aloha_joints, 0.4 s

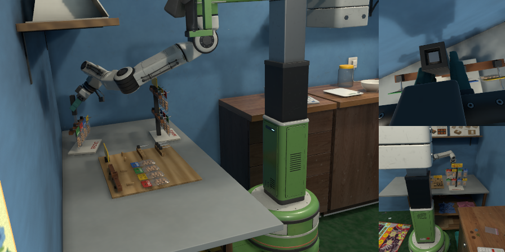R joints 2 64 73 75 -24 -74 -58, 907 -413 1028, 67 -18 -72, -27 -96 0, 25. Torso joints 548. Base. Camera 899 1550 1459, -29 -91 -29, -95 31 -6
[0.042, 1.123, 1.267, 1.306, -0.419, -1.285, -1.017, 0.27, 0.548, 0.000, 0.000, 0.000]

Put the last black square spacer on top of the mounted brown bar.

[0.051, 1.081, 1.299, 1.249, -0.382, -1.210, -1.035, 0.15, 0.548, 0.000, 0.000, 0.000]
